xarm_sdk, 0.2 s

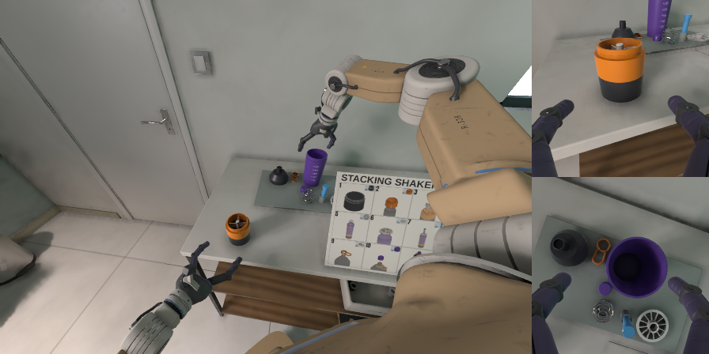R 524 -563 212, 33 -17 -93, -40 -91 2, 107, tips 0 -62 146, 0 61 147. L 399 -81 48, 53 -82 -24, -84 -54 0, 104, tips 0 61 146, 0 -60 147. Base. Head -33 39. Camera 92 -48 576, 65 -42 -63, -54 -84 0
right.set_servo_cartesian([523.8, -562.8, 211.7, 178.7, -21.9, -23.3])
right.set_gripper_position(722)
right.move_thumb(0.0, -62.5, 145.8)
right.move_index(0.0, 61.3, 146.6)
left.set_servo_cartesian([399.3, -81.0, 48.2, -180.0, -76.0, -57.2])
left.set_gripper_position(700)
left.move_thumb(0.0, 60.7, 145.7)
left.move_index(0.0, -59.8, 146.6)
base.move(0.0, 0.0, 0.0)
head.move(-32.5, 38.9)

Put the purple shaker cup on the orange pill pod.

right.set_servo_cartesian([527.2, -584.5, 207.9, 179.5, -24.5, -26.1])
right.set_gripper_position(723)
right.move_thumb(0.0, -62.1, 145.8)
right.move_index(0.0, 61.7, 146.5)
left.set_servo_cartesian([399.3, -81.1, 48.2, -180.0, -76.0, -57.2])
left.set_gripper_position(704)
left.move_thumb(0.0, 60.8, 145.7)
left.move_index(0.0, -60.2, 146.5)
